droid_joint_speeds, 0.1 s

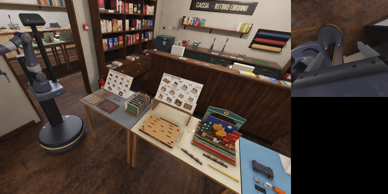R joints 68 0 99 0 81 -68, 169 -277 371, 0 0 -100, 0 -100 0, 110. Torso joints 582. Base. Camera 1641 -227 972, -47 66 -58, 77 63 9

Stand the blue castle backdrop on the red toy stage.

[0.00, 0.00, 0.00, 0.00, 0.00, 0.00, 0.00, 0.000, 0.221, -0.186, 0.35]
